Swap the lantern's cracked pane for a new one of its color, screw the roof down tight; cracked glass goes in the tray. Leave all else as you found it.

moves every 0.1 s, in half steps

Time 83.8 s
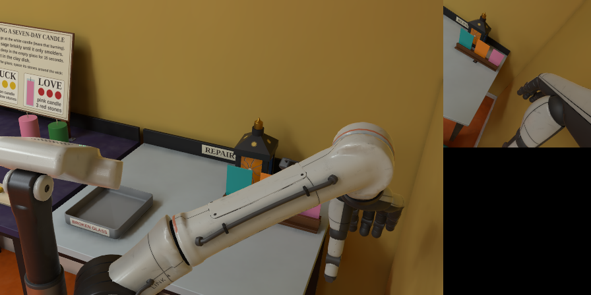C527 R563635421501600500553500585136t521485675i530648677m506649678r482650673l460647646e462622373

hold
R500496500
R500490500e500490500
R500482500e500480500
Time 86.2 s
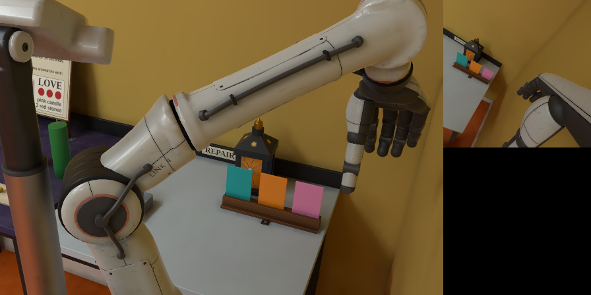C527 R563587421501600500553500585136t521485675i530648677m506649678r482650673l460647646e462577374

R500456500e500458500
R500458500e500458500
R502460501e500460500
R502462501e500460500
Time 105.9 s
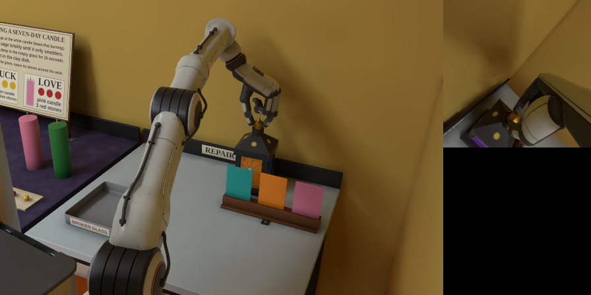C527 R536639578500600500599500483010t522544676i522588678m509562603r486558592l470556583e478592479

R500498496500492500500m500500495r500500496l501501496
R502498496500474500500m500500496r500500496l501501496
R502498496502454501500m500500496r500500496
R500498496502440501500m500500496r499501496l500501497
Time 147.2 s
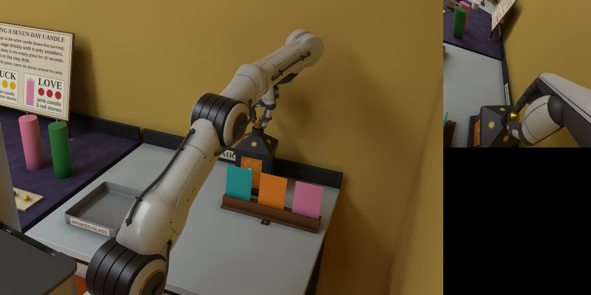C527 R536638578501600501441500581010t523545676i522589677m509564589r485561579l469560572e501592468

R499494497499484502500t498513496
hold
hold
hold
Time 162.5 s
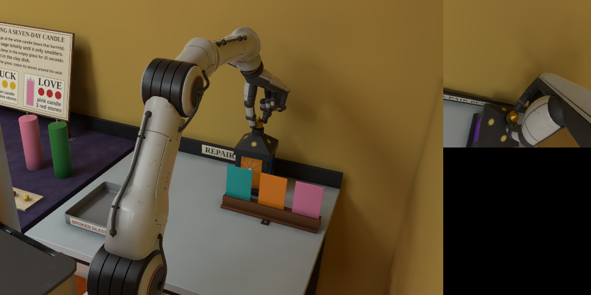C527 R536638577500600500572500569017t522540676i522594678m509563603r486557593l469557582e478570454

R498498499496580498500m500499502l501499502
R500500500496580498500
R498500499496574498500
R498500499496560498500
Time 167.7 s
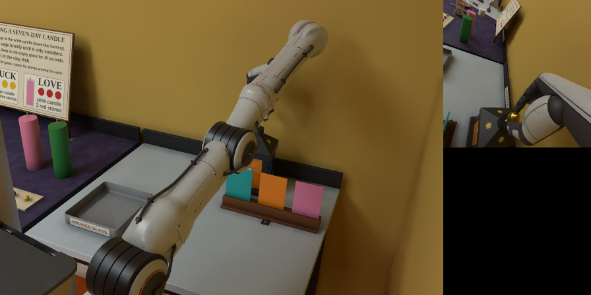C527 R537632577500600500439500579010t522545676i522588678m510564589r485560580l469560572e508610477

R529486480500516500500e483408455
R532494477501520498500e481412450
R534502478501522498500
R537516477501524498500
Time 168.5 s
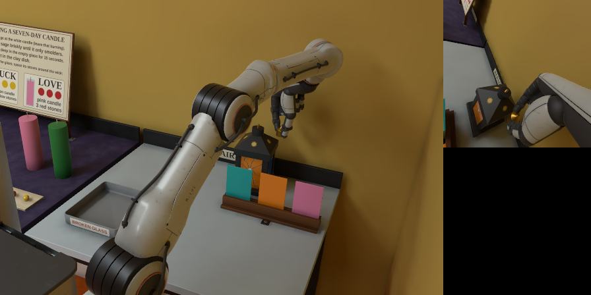C527 R554643567500600499470500596010t522545676i522588678m510564589r485560580l469560572e502583458

R540588474501524498500
R534592478501522498500
R528596482501518498500
R525594483501516498500
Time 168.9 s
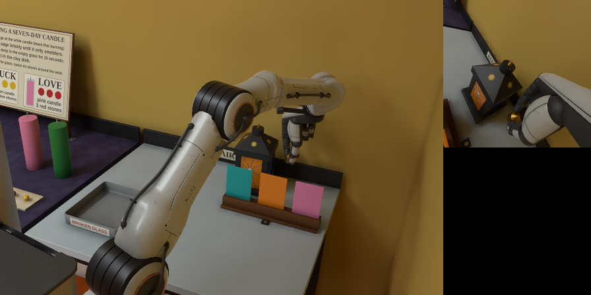C527 R561663563499600500486500599010t522545676i522588678m510564589r485560580l469560572e503581455

R522592486501514498500
R517588488501510498500
R510572492501506498500
R505552494501504498500
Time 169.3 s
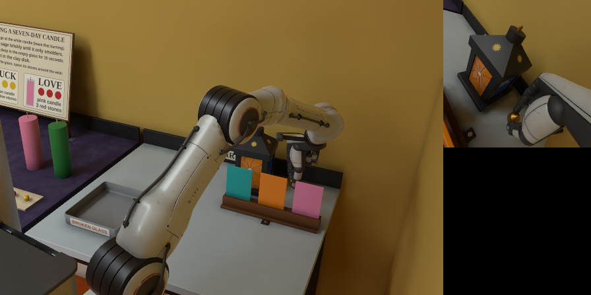C527 R565682560499600500495500600010t522545676i522588678m510564589r485560580l469560572e506584456

R502538496
R498530499
R500526500
R498522499
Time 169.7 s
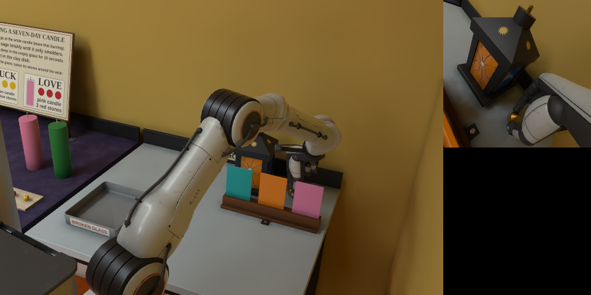C527 R566690560500600500495500600010t522545676i522588678m510564589r485560580l469560572e507586458

R499512497
hold
hold
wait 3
R498498499
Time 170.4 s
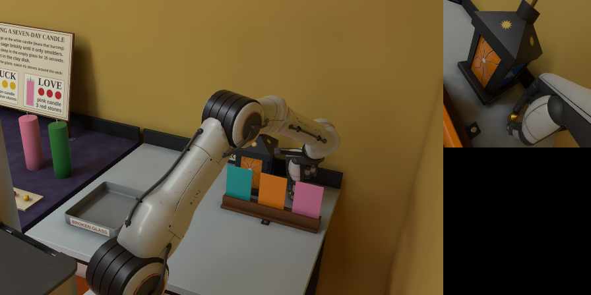C527 R566692560500600500495500600010t522545676i522588678m510564589r485560580l469560572e507586458

R497498501
hold
hold
Rt500513496i502486496r500501499
Rt500506498i501493498
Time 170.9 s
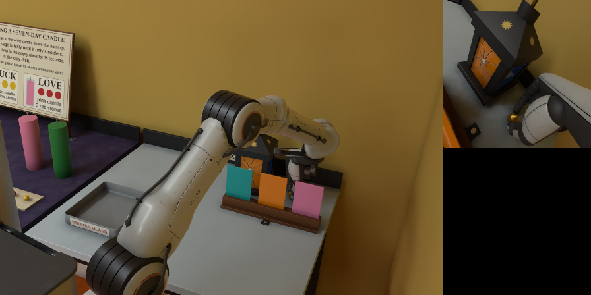C527 R565692560500600500495500600010t521545676i522588678m510564589r485560580l469560572e507587458

Rt501500500i500501500r500499500
Rt500499500r500499500
R499494497500498500500t500499500i500502500
R499476497t500498500i500502500
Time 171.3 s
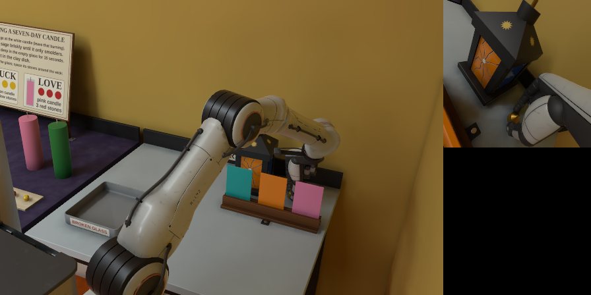C527 R565692560500600500495500600013t522543676i522590678m510564589r486560580l469560572e507587458

R501456498t500497500i500503500
R500436500t500491500i500508500m500500503r500500505l500499502
R497424501t500490500i500510500m499498510r500499505l501497507
R492414503500502500500m499499508r500498510l501498505
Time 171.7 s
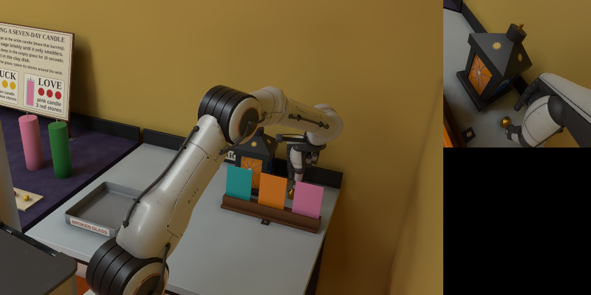C527 R565679561500600500495500600024t522535676i522598678m509564593r486559584l469558575e505583456

R487412505500504500500m499500509l501498507
R481406509500508500500m500500503r500499507l501499506
R477408512498508499500m500500503r500500503l501499505
R474408514498510499500m500500503r500500503
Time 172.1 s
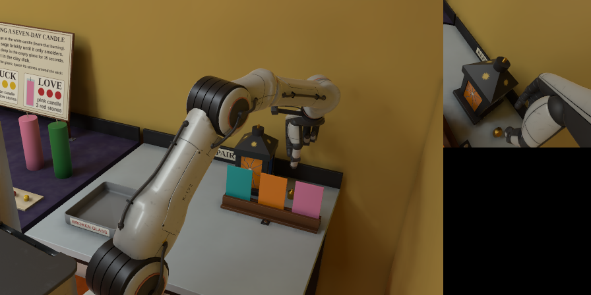C527 R562659563500600500500500600030t521531676i522602678m509563600r486557592l470556583e499577453

R468410516500512500500l500500501
R460412521500514500500m500500503
R453420525500518500500m500500502
R441430532499522502500m500499502l501500501
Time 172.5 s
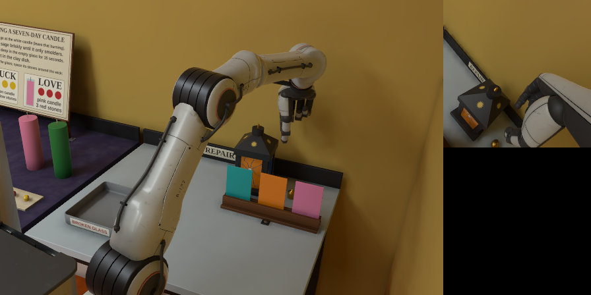C527 R553640568500600500512500599030t521531676i522602678m509563604r486557594l469556584e492573451

R435444536500524500500m500499502
R436470534498524499500
R442492531500522500500
R456510524500516500500
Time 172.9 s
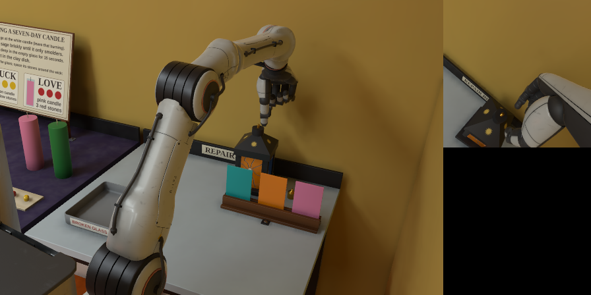C527 R540633576500600500530500596029t521531676i522602678m509561605r486557594l470556585e485570452

R471512515500510500500
R486506507
hold
hold
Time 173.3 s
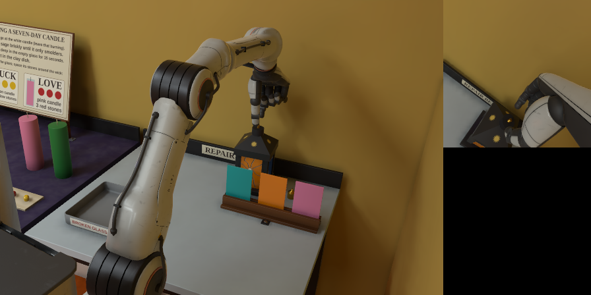C527 R536635578500600499534501594029t521531676i522602678m509561605r486557594l470556585e483570453

hold
hold
R502500496
hold
R500498496
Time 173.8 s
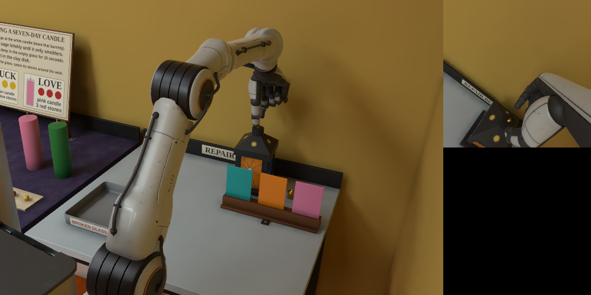C527 R536635578500600500534500594029t521531676i522602678m509561605r486557594l470556585e483570453

hold
hold
hold
R501512498501502498500
R501528498
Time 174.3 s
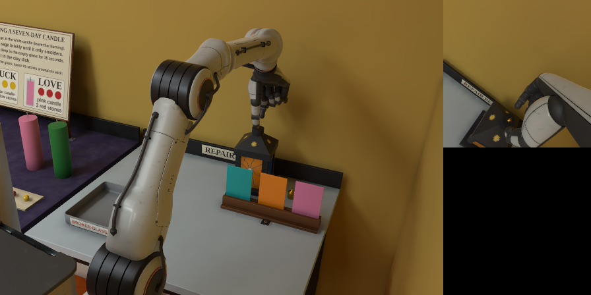C527 R536636578500600500534500594029t521531676i522602678m509561605r486557594l470556585e483570452

R499534497
R499532497
R499528497
R500524496
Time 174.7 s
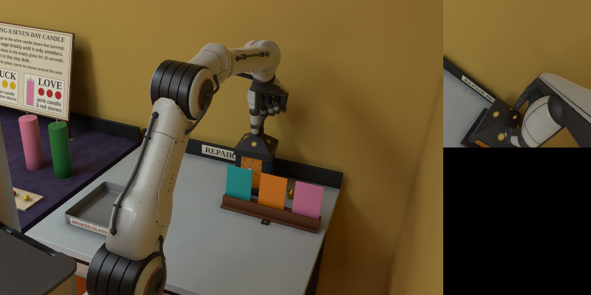C527 R536644578501600500534500594029t521531676i522602678m509561605r486557594l470556585e483570453

R500512496
R501502498
hold
hold
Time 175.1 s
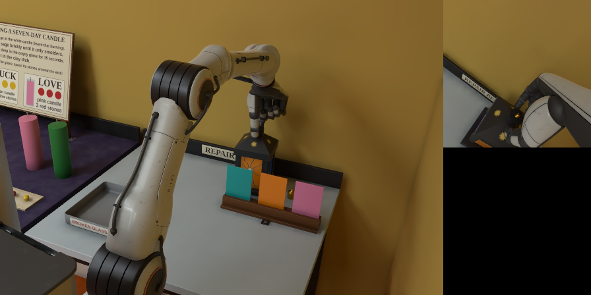C527 R536646578501600500534500594029t521531676i522602678m509561605r486557594l470556585e483570453

Rt500502500i500497500
Rt500504500i500495500
hold
Rt499503500i499495500
Rt499503500i499495500
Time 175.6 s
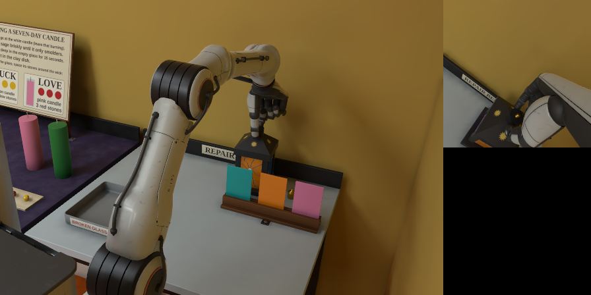C527 R536646578501600500534500594023t521535676i522597678m509561605r486557594l470556585e483570453

Ri500495500
Rt500503501i500494500
Rt500499500i500494500
Rt501506499i501493498m500500499r500500499l500500499
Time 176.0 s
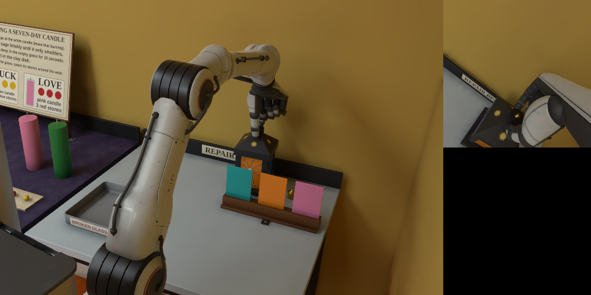C527 R536646578501600500534500594019t521536677i521593679m509561605r486557594l470556585e483570453

Rt502519495i503481494m500500496r500500496l500500497
Rt503532490i505470488m500499495l501500496
Rt503534489i505468488m500500495r500500496l501501496
Rt503534489i505467487m500500495r500500496l501501496
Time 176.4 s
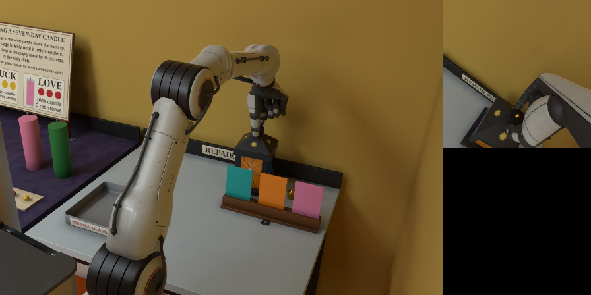C527 R536646578501600500534500594016t521539676i522591678m509561600r486557589l470556580e483570453

Rt504534489m500500495r500500496
Rm500500496r500501496l501501497
Rm500500496r500501496l500501497
Rm500500496r500501496l500501497
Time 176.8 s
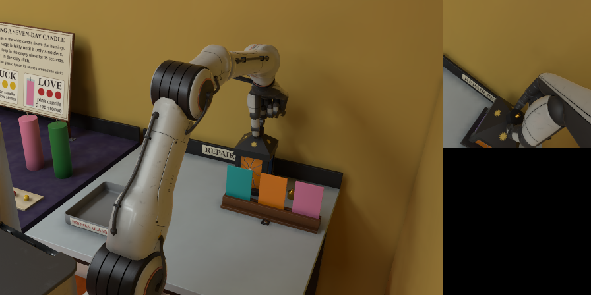C527 R536646578501600500534500594016t521539676i521591678m509562595r486558585l470558577e483570453

Rm500500496r499501496l500501497
R498496495500498500500
R496494494500496500500m500502498r499501497l500501498
R494494493500496500500
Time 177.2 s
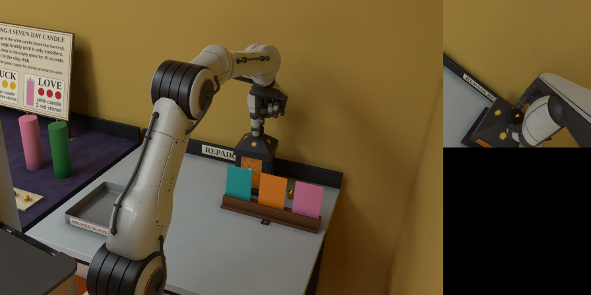C527 R536646578501600500532500595016t521540676i521592678m509563590r486559581l469559573e483570453

R494492493500496500500m500502498r500502498
R494492493
R496490494
R496486494
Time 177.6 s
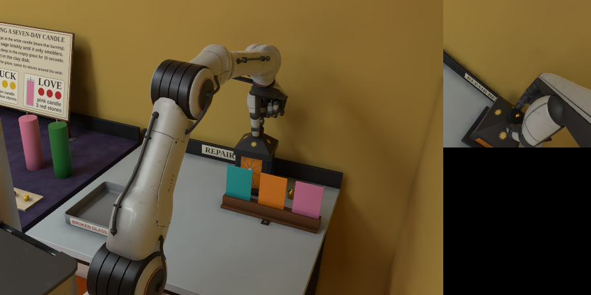C527 R535646577501600500531500595016t521540676i521592678m509564589r486560579l469559573e483570452

R495480496
R495470496
R497458497502500501500
R499450497
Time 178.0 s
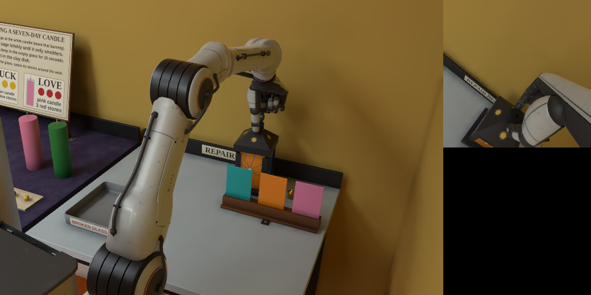C527 R535642577501600500531500595016t521540676i521593678m509564589r486560579l469559573e482569451

R496462494
R497474497
R498478495
R502488496
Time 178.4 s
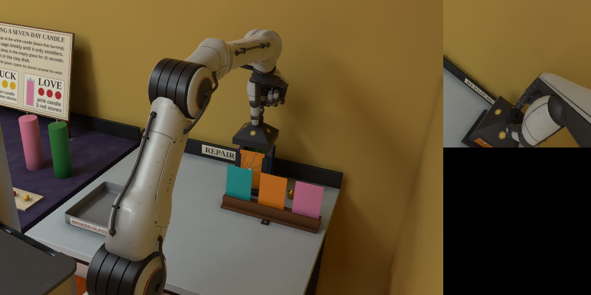C527 R535636577500600500531500595017t522540676i521592678m509564589r486560579l469559573e482569451

hold
R501496498
Rt501532489i506465487r500501500
R499492497
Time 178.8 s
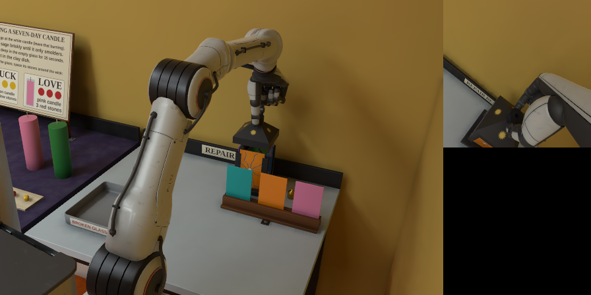C527 R535635577500600500531500595017t522540676i521592678m509564589r486560580l469559573e482569451

R499474497
R499450497
R499426497
R496416498
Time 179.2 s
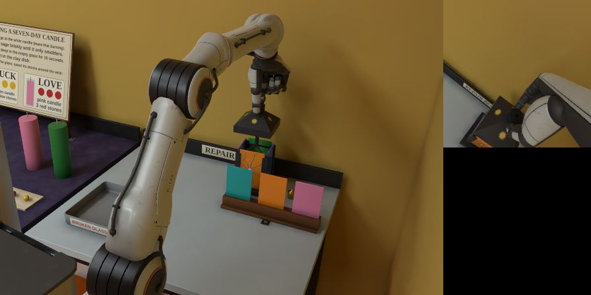C527 R535623577500600500531500595017t521540676i521592678m509564589r486561580l469559573e482569451

R474418504
R448432507
R425476510500498500500
R417524513500496500500
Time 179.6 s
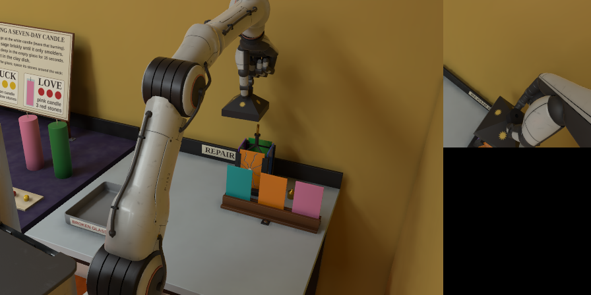C527 R525613579500600500531499595017t521540676i521592678m509564589r486561580l469559573e479568451

R419560514
R429572511
R435578508
R440584506500498500500
